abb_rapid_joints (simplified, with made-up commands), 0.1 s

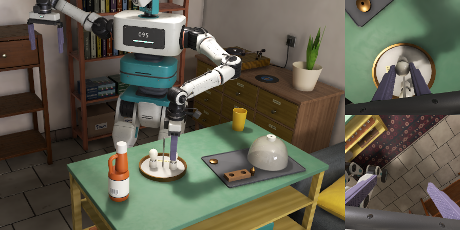R joints 30 112 -3 117 -59 104 -155, 279 -425 375, 0 0 -100, 0 -100 0, 128. L joints 80 41 -95 80 85 -78 -40, 530 251 72, 0 -1 -100, 99 16 0, 34. Torso joints 335. Base. Camera 1951 534 914, -89 -19 -42, -23 97 5
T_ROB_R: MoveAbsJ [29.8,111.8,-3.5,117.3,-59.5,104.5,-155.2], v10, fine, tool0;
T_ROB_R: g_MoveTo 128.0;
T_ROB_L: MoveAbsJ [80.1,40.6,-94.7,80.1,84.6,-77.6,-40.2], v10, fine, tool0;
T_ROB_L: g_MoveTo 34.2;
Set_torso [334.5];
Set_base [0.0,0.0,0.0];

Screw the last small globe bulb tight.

T_ROB_R: MoveAbsJ [29.8,111.8,-3.5,117.3,-59.5,104.4,-155.2], v10, fine, tool0;
T_ROB_L: MoveAbsJ [79.9,40.4,-94.7,79.9,84.6,-77.5,-41.4], v10, fine, tool0;
T_ROB_L: g_MoveTo 28.7;
